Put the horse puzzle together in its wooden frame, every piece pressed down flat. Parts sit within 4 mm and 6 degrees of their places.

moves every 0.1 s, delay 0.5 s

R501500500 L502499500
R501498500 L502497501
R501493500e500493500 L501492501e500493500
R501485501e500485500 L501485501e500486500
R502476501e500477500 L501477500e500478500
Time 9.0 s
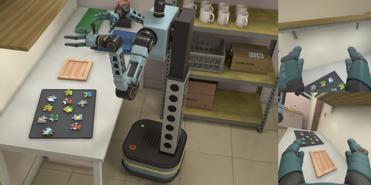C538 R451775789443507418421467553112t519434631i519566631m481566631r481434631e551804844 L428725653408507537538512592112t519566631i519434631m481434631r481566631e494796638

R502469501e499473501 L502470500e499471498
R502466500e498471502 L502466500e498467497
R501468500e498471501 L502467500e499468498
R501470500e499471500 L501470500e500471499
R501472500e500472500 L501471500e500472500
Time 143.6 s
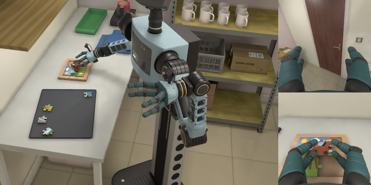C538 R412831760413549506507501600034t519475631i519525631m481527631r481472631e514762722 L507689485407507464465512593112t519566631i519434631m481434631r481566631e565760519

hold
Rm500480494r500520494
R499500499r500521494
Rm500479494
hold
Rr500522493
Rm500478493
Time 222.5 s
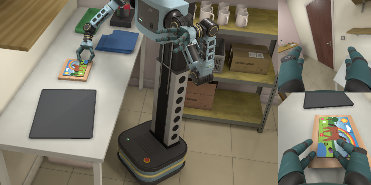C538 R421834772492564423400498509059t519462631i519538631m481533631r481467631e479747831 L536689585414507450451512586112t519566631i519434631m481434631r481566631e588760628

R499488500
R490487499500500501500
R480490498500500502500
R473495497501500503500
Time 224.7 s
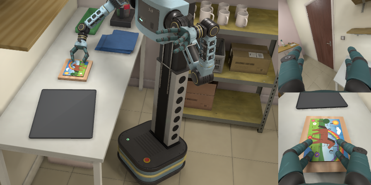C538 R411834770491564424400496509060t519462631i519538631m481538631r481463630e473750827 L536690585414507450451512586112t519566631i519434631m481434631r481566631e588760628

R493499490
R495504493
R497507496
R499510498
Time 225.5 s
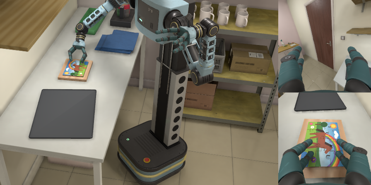C538 R408832767490564424401495509060t519462631i519538631m481538631r481462631e471749827 L536690585414507450451512586112t519566631i519434631m481434631r481566631e589760628

Rr500499501
hold
Rr500498502
R500502500
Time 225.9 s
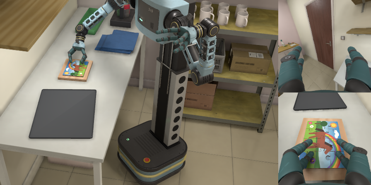C538 R408834767490564424400496509060t519462631i519538631m481538631r481463630e471752825 L536690585414507450451512586112t519566631i519434631m481434631r481566631e588760628

R500494500
R505490502500500500500r500497502
R513489505499500497500r500497501e504484511
R522492508499500494500r500500499
R527496510498500492500r500501499
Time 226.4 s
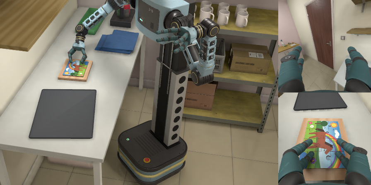C538 R408834767491564424400497509060t519462631i519538631m481538631r481463630e470752825 L536690585414507450451512586112t519566631i519434631m481434631r481566631e588760628

R524501509498500493500
R516505505
R507509502
R502512500500499499500
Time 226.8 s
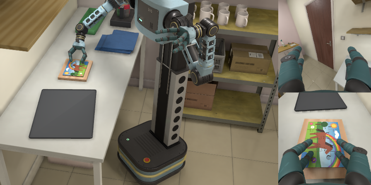C538 R409832767491564424400497509060t519462631i519538631m481538631r481461632e471749827 L535690585414507450451512586112t519566631i519434631m481434631r481566631e589760628

R501512499
hold
hold
R501506500m500501501
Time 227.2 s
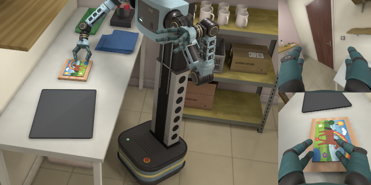C538 R416832770496564423401505509060t519462631i519538631m481538631r481462631e473746829 L536689585414507450451512586112t519566631i519434631m481434631r481566631e589760628

hold
hold
R501499501m500501502
R500494501
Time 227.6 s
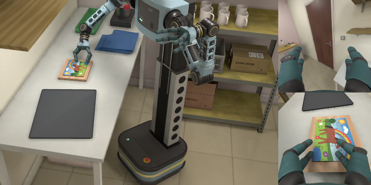C538 R417834770496563423400505508060t519462631i519538631m481537630r481462631e473748828 L536690585414507450451512586112t519566631i519434631m481434631r481566631e588760628

R494492502500500500500
R486491504500500504500
R481495505501500508500
R481499506501500509500m500499499
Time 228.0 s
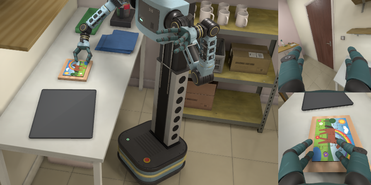C538 R417834770496564423400503508060t519462631i519538631m481537630r481462631e473749828 L536690585414507450451512586112t519566631i519434631m481434631r481566631e588760628

R486503504
R492507502
R497510500
R499512499500501501500
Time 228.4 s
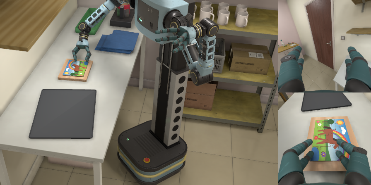C538 R414832771495564423400502508060t519462631i519538631m481539632r481462631e473747829 L535689585414507450451512586112t519566631i519434631m481434631r481566631e589760628

hold
R501508500
hold
R500508500
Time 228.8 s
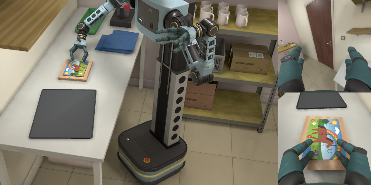C538 R410833772491564423400495508060t519462631i519538631m481538631r481462631e473749827 L536689585414507450451512586112t519566631i519434631m481434631r481566631e589760628

hold
hold
R500500500500500499500r500499502e497495502
R499493500500500497500
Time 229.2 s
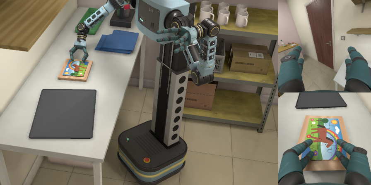C538 R410834771491564423400496509060t519462631i519538631m481538631r481463630e472751826 L537690585414507450451512586112t519566631i519434631m481434631r481566631e588760628

R498492500500500497500
hold
R501495500r500500499
hold
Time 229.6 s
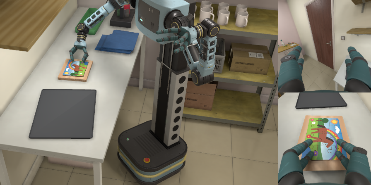C538 R410834771491564423400497509060t519462631i519538631m481538631r481463630e472751826 L536690585414507450451512586112t519566631i519434631m481434631r481566631e588760628

hold
hold
R501497501t500488500i500512500m500512500r500488500
R502492501499501500500t500476500i500524500m500524500r500476500
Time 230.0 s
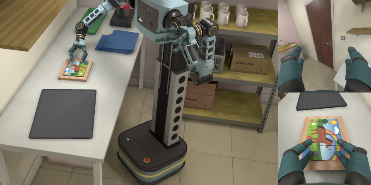C538 R409832772493564424400500509060t519462631i519538631m481538631r481461632e470748827 L535689585414507450451512586112t519566631i519434631m481434631r481566631e589760628

R504483501499502500500t500474500i500526500m500527500r500474500
R508474499499505500500e514482514
R515465498499509500500i500509499e530480519
R522459498498514500500e549482520
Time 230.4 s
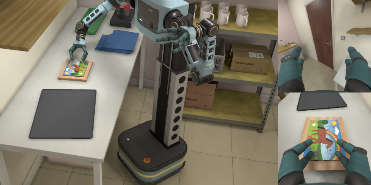C538 R409832771493564424400500509060t519462631i519538631m481538631r481462631e470748827 L536689585414507450451512586112t519566631i519434631m481434631r481566631e589760628

R529457499497518501500e565486517
R532458501497521501500e578495508
R530465502497521502500e579505497
R526474502497519502500e574513488
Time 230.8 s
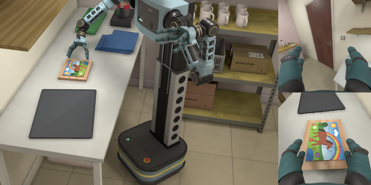C538 R410826771491564423401500512112t519435631i519564632m481565631r481436631e472744830 L535689585414507450451512586112t519566631i519434631m481434631r481566631e588760628

R523481501498517501500e566516481
R522486499498515501500e562518475
R524488499498516501500e562517468
R525489499497517501500e562515462
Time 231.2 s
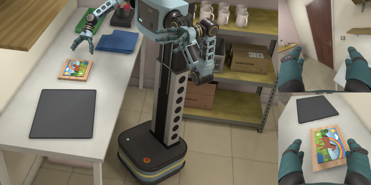C538 R419813771476562425405501531112t519434631i519566631m481567631r481434631e490739836 L536689585414507450451512586112t519566631i519434631m481434631r481566631e589760628

R522492499498515501500e552511464
R516495499498511501500e537507471
R508498500499506501500e520504482
Re509502491
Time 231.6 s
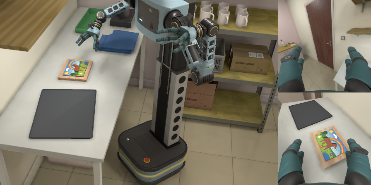C538 R427807772461560430413500549112t519434631i519566631m481567631r481434631e513743832 L536689585414507450451512586112t519566631i519434631m481434631r481566631e589760628

R500501501500501500500
hold
hold
R500500500
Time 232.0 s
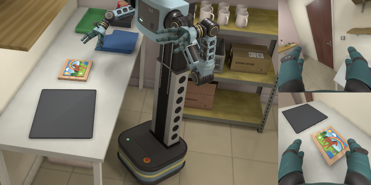C538 R433804772449558436422500562112t519434631i519566631m481567631r481434631e530747822 L536690585414507450451512586112t519566631i519434631m481434631r481566631e589760628

hold
hold
hold
hold
hold
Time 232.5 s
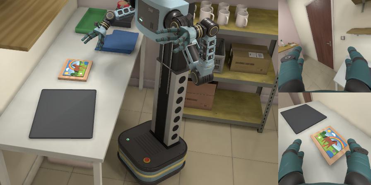C538 R433804772448558437423500563112t519434631i519566631m481567631r481434631e533748820 L536689585414507450451512586112t519566631i519434631m481434631r481566631e588760628

hold
hold
hold
hold
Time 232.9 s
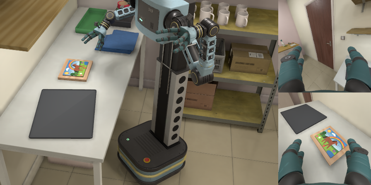C538 R433804772448558437423500563112t519434631i519566631m481567631r481434631e533748820 L536690585414507450451512586112t519566631i519434631m481434631r481566631e588760628

hold
hold
hold
hold
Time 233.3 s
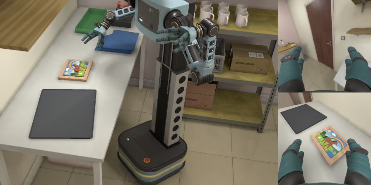C538 R433804772448558437423500563112t519434631i519566631m481567631r481434631e533748820 L536690585414507450451512586112t519566631i519434631m481434631r481566631e588760628

done
